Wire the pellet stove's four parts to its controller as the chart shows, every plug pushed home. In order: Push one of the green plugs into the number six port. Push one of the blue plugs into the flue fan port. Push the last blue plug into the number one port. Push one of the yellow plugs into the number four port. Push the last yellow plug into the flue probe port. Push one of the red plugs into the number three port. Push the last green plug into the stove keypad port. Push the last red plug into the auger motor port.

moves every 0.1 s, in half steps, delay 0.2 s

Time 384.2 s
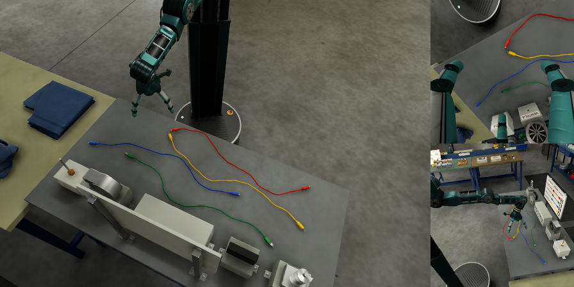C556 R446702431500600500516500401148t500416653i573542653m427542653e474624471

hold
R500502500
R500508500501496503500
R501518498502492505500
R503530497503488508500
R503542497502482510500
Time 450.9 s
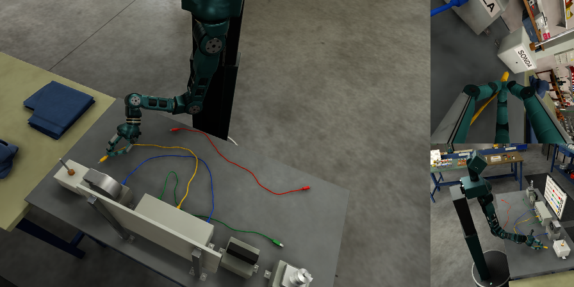C556 R396745399439544434422454542000t500491652i504502652m493504652e477728460

R460498498495474502500
R467498495495478502500
R476498494497482503500
R482498497499488502500
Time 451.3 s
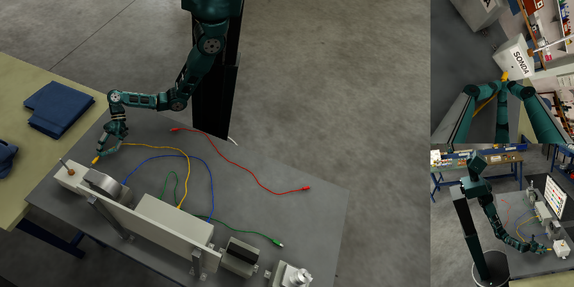C556 R387744399454539420415454526000t500491652i504502652m493504652e462722459

R487498499499492502500
R492498499
R498500499500498500500
R501500498
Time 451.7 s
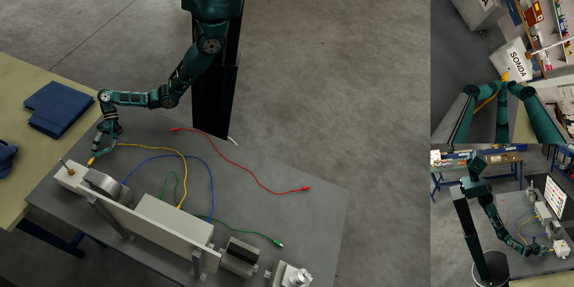C556 R384744398461537416414453520000t500491652i504502652m493504652e456719459

hold
hold
hold
R499500497
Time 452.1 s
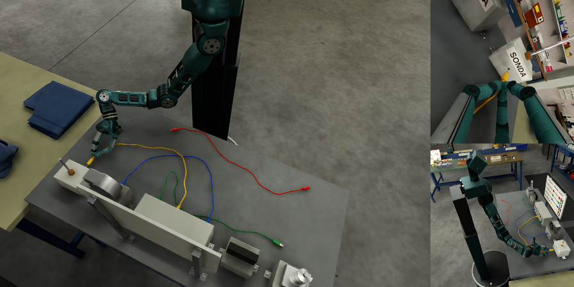C556 R384744398461538416414453519000t500491652i504502652m493504652e456719459

R498500495497500501500
R497500492
R498500490497500501500
R498500490
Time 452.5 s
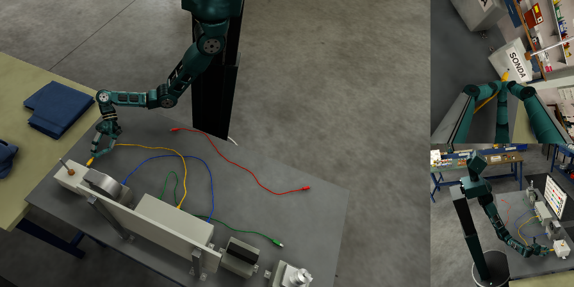C556 R383744397461536416414453520000t500491652i504502652m493504652e456718459

R497500492
R496500494
R496500494
R497502492
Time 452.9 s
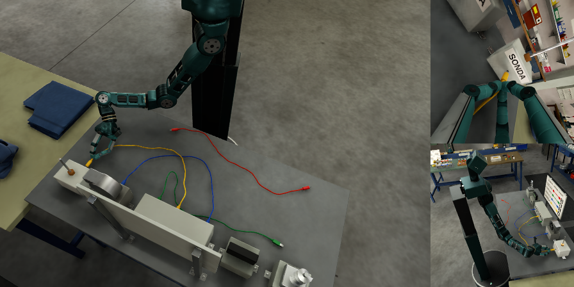C556 R382744395461536415414453520000t500491652i504502652m493504652e455718458

R496504490
R494504489
R495502487t500516491i481489486m520488486
R494500484t500518489i478487482m524486482
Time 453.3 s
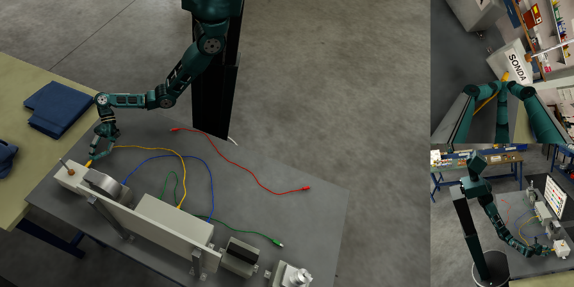C556 R382745394461536415414453520000t500492652i504502652m493504652e454717457

R492500483t500521487i475485479m527484479
R492498483t500524484i472484474m530483475
R491498481t500526482i469482470m533481471
R490498476t500529479i467481466m535480467
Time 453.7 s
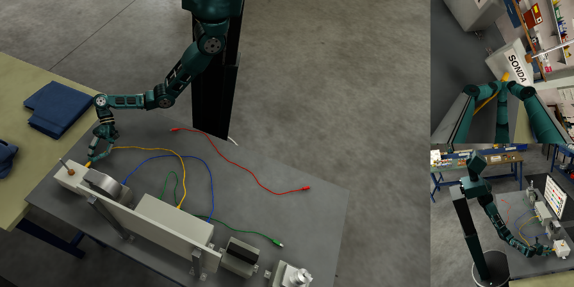C556 R381745392461536415414454520000t500492652i503502652m493504652e453716456

R490500476
R493500480
Rt500527482i469482470m533481471
Rt500523485i473484475m529483476
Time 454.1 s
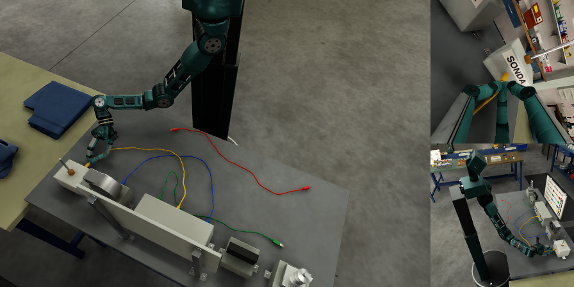C556 R380745391461536416414454520000t500492652i503502652m493504652e452715456

Rt500519488i477487481m525486481
Rt500518489i479488483m523487483
R495500491t500512493i486492489m516491489
R498500499t500500498i501500497m503499497
R500498500t500491500i511506500m493504500
R500496500t500490501i513507501m491505501
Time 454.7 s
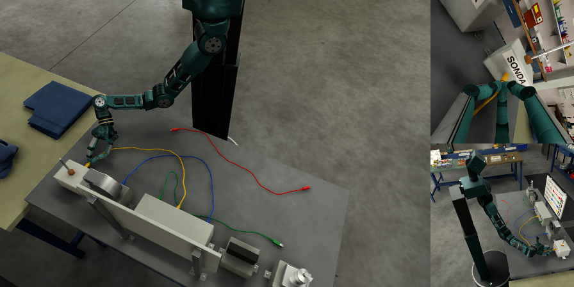C556 R380745391461536416414454520000t500492652i504502652m493504652e452716456

R502490505t500490502m491505501
R505482513t500495501
R508470521499502502500t500499500m498501500
R510462524500506500500t500501500
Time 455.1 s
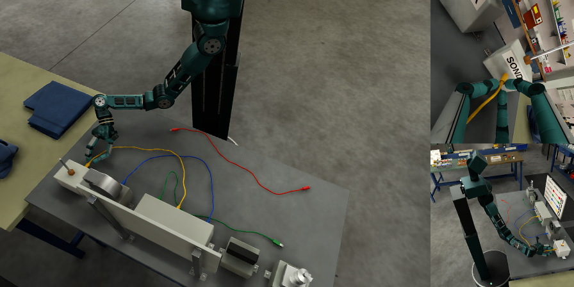C556 R381743392461536415414453520020t500481652i515509652m484509652e453716457

R512462529501514498500i499500500m501499500
R516466535501522498500
R523478542502530496500
R528488547500536496500
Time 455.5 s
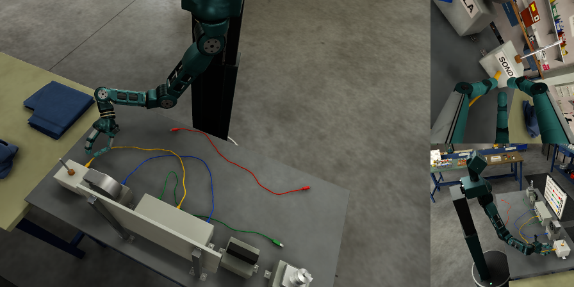C556 R382736397455537418415453526021t500481653i516509652m483510652e459720459

R532498548500540496500
R532506546502540496500
R532512546502538494500
R532514548502538494500
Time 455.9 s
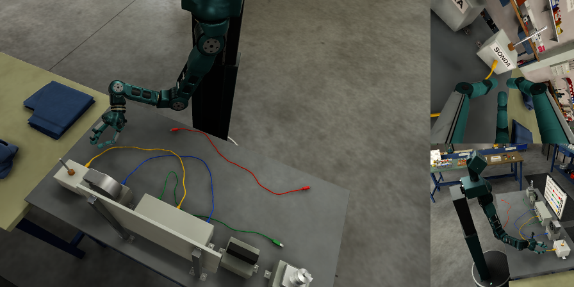C556 R388734407437539433423456546020t500481653i516509652m484509652e474727462

R533512551502540496500
R535512552502540496500
R535510550502540496500
R535508552502540496500
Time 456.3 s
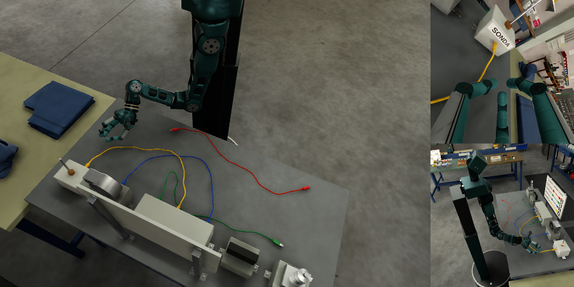C556 R394737418423542453437457565020t500481653i516509652m484509652e490731464

R535504552502538496500
R536502554502538494500
R536502554502540494500
R535502556502540496500
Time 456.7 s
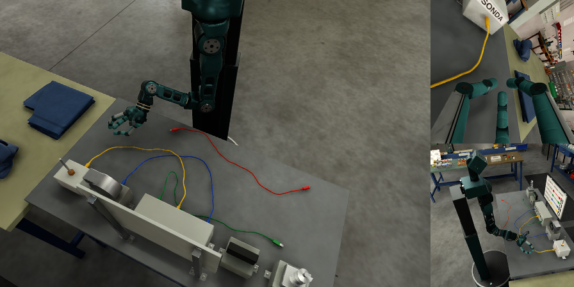C556 R401738429414545476456458579020t500481653i516509652m484509652e503732466

R537502557500540496500
R539504558500538496500
R539506558500540496500
R538506559500540496500
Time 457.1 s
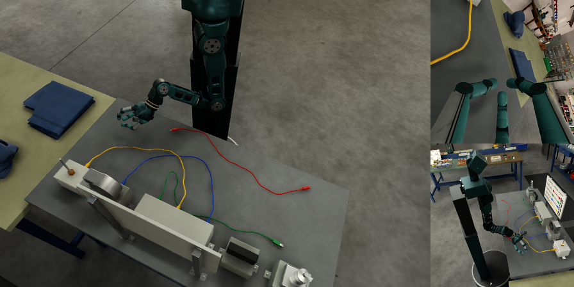C556 R408738442413549501478459589020t500481653i516509652m484509652e515731468

R540506560500540496500
R541508561502540496500
R541508561502540496500
R541508563502540496500
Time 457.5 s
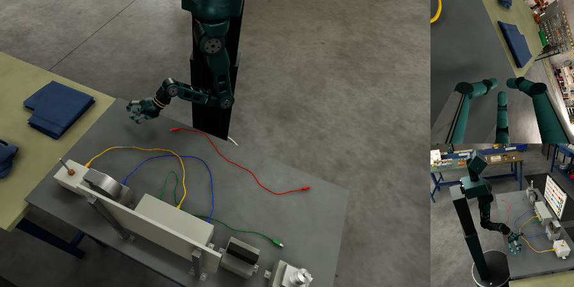C556 R416740455418551524502460591020t500481653i516509652m484509652e524729471

R541508563501540498500
R543508564501540498500
R543506564500540500500
R543506564500540500500
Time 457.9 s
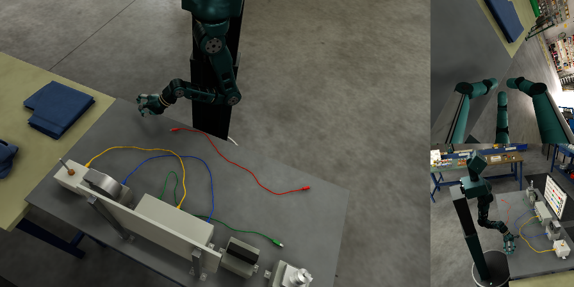C556 R425742468429553546526459587020t500481653i516509652m484509652e531726474

R543506562501540498500
R544506560501540498500
R547506557503540499500
R553508555503540499500
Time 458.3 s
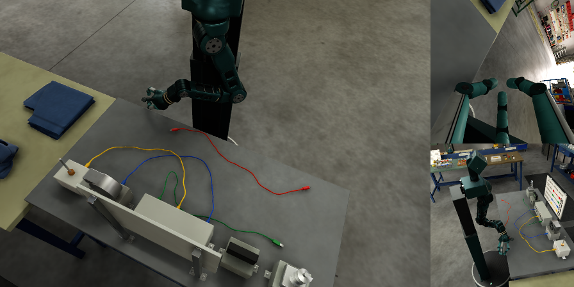C556 R434743482445553564549459577020t500481653i516509652m484509652e536724475

R554508547501536498500
R553508540500534500500
R546506530500528500500
R538504523500522500500
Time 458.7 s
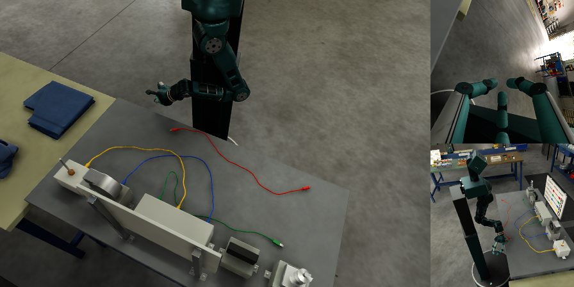C556 R445744492464553576567458561020t500481653i516509652m484509652e540722477

R523502512500514500500
hold
hold
hold
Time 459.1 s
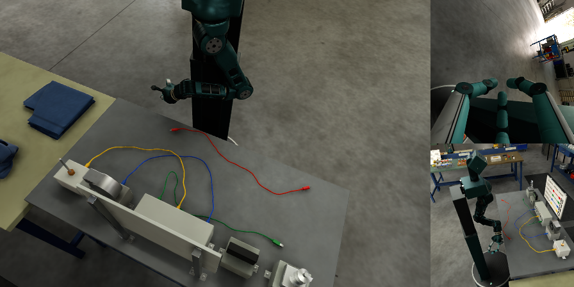C556 R453745497475553581575458551020t500481653i516509652m484509652e542721478

B500500502
B500500508
B500500516
B500500526
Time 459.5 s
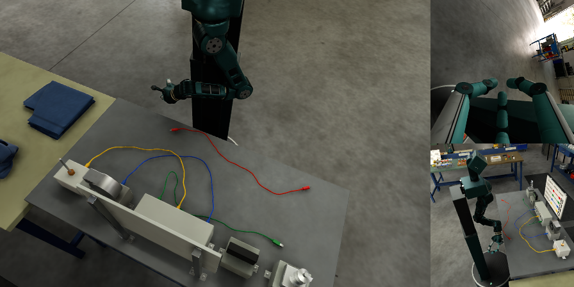C556 R452745496474553581575458552020t500481653i516509652m484509652e542721479

B500500535
B500500543
B500500551
R501500498 B500500558
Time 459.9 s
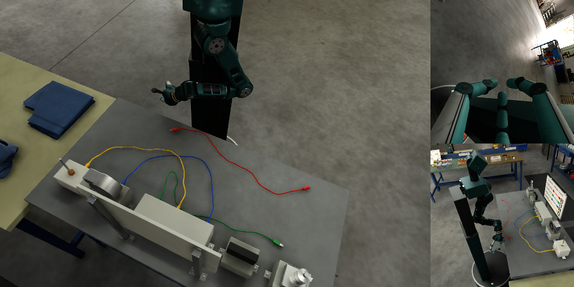C556 R451745491467553578570458558020t500481653i516509652m484509652e542721482

B500500564
B500500570
B500500575
R500500500500498500500 B500500580
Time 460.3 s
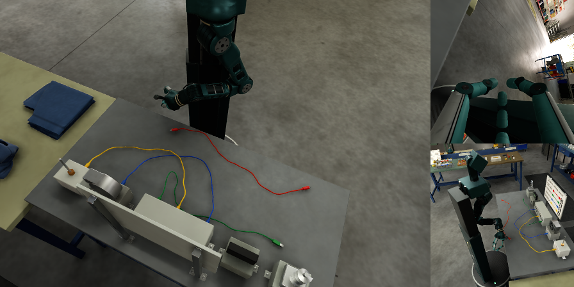C556 R451745482454553571558458570020t500481653i516509652m484509652e542721489

B500500584
R500500500 B500500586
B500500588
B500500588
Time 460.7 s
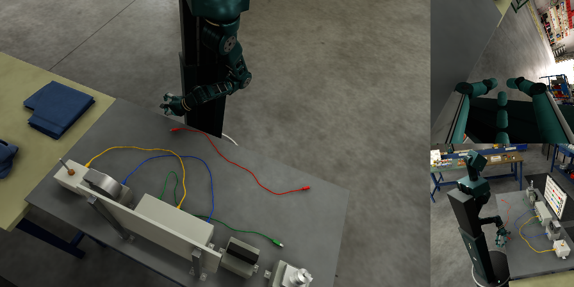C556 R454745469438553558540458582020t500481653i516509652m484509652e541721497

B500500589
B500500587
B500500586
B500500582
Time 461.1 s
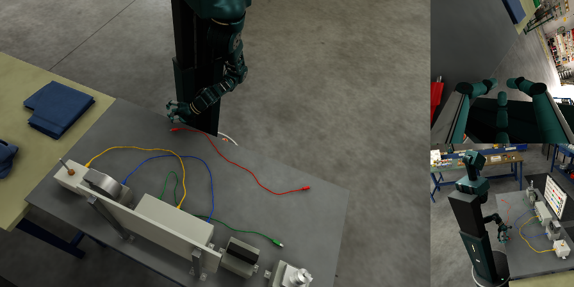C556 R459745457426553541519458589020t500481653i516509652m484509652e536721506

B500500579
B500500573
B500500568
B500500561
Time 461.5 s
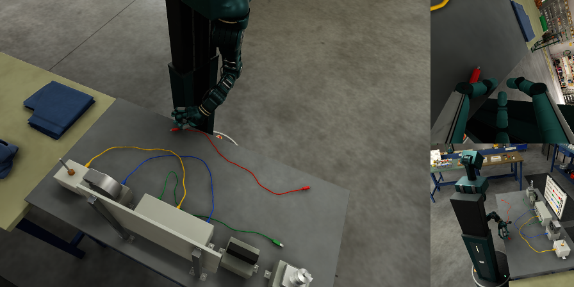C556 R467745447418553523498458591020t500481653i516509652m484509652e531721512

B500500554
B500500547
B500500539
B500500530
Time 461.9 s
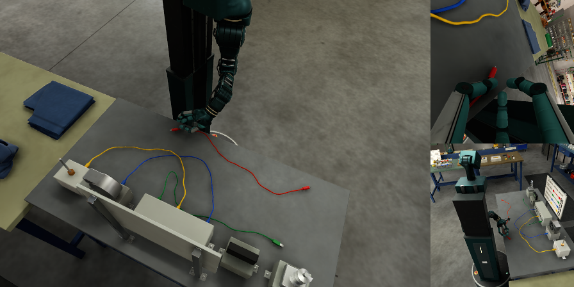C556 R474745442416553510484458589020t500481653i516509652m484509652e526721516

B500500521
B500500512
R497500501502502501500
hold
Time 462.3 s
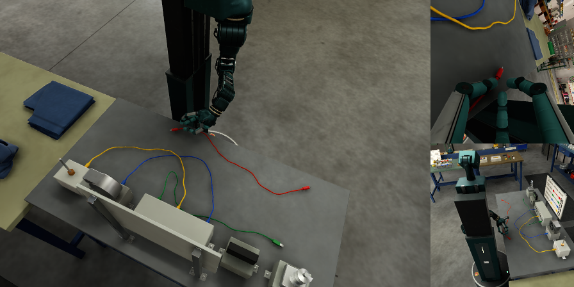C556 R477745440415553504478458588020t500481653i516509652m484509652e524721517

hold
hold
R493508501500502500500
R486516503
R483522504500502500500
